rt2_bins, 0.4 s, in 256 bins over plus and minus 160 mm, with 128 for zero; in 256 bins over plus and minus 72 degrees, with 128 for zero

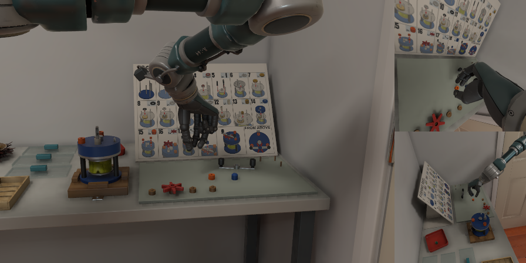R 491 -436 101, 0 1 -100, 73 -68 -1, 16, tips 15 31 124, 23 62 125, 6 62 125, -10 40 66, -22 39 60. Base. Camera -369 -321 361, 96 -14 -26, -14 -99 1

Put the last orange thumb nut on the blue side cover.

0 128 100 93 128 127 132 213 128 128 128 128 128 128 128 128 128 128 128 128 128 128 128 128 128 128
